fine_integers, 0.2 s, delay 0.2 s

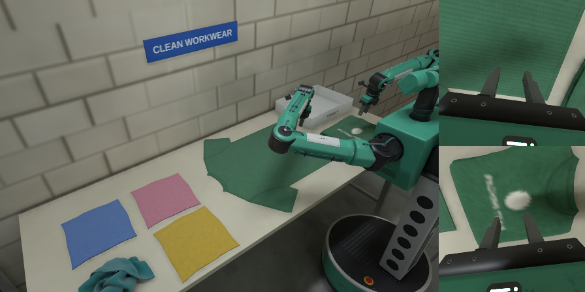R 402 -194 178, 17 0 -99, 0 -100 0, 40. L 518 228 190, 10 0 -100, 0 -100 0, 40. Base. Camera -368 1295 1025, 69 -43 -58, -56 -83 -5
40234,-19365,17790,-31259,-17,-2708,4010,51775,22833,19010,31339,-32,1541,3999,0,0,0

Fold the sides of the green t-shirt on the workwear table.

39032,-12757,17287,-31086,-142,-3718,4010,45742,29928,18013,31350,-28,1964,3999,2,-3,-1
